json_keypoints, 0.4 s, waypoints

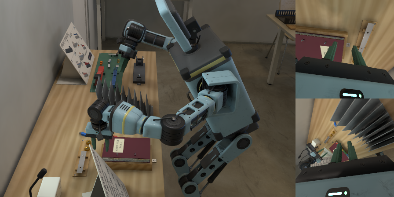R 457 -103 1066, 38 33 -86, -56 -66 -50, 18. L 588 317 899, -2 -9 -100, 96 -26 0, 45. Base. Camera 633 1624 1916, -16 -85 -51, -99 16 4
{"right": {"points": [411.0, -141.9, 1169.8, 467.6, -90.1, 1075.6, 446.4, -115.1, 1056.8]}, "left": {"points": [590.2, 327.0, 1018.2, 618.8, 308.3, 898.7, 556.3, 325.3, 898.6]}, "base": [0.0, 0.0, 0.000]}

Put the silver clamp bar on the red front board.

{"right": {"points": [411.1, -142.1, 1169.4, 467.7, -90.3, 1075.2, 446.5, -115.2, 1056.4]}, "left": {"points": [667.0, 289.3, 979.9, 698.3, 279.4, 860.0, 634.7, 292.0, 859.9]}, "base": [-0.2, -0.1, 0.000]}
